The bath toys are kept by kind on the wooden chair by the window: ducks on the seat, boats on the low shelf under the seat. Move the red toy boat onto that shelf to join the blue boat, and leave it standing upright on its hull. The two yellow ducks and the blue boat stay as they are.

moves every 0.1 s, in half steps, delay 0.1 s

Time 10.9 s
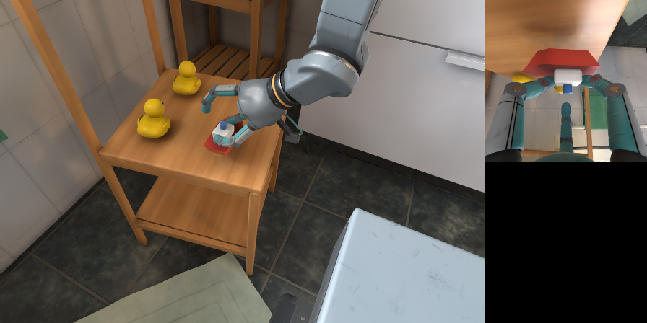C549 R503603365434569528434464434049t500473647i526518649m466520647e550482332

R639496481500504500500
R639498481500504500500
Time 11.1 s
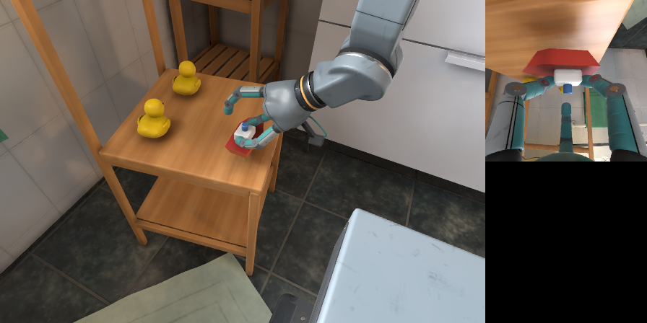C549 R514602364434569529433464434049t500473647i526518649m466520647e559481333

R637506480500504500500
R624532482500504500500
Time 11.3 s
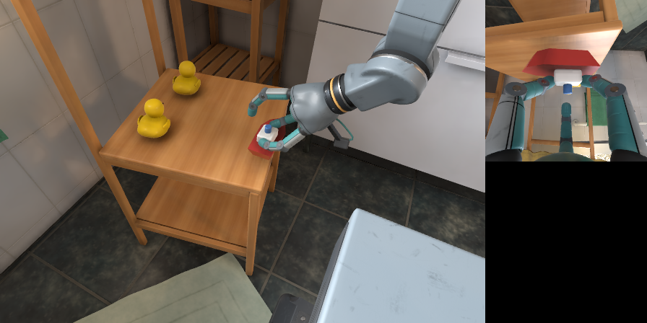C549 R526602362434569530433464435049t500473647i526518649m466520647e569481333

R604564487
R571600494
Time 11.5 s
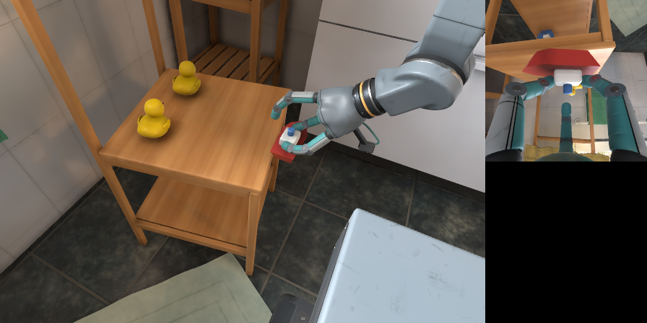C549 R536605361435569531432464436049t500473647i526518649m466520647e578485334

R538622497500502500500
R516634501
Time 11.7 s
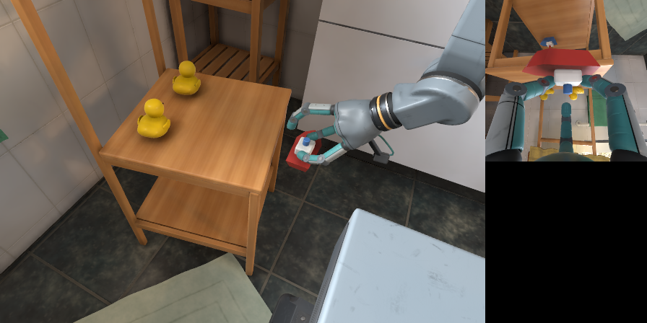C549 R542613361435569531432464436049t500473647i526518649m466520647e582494336

R506638502
R503638505
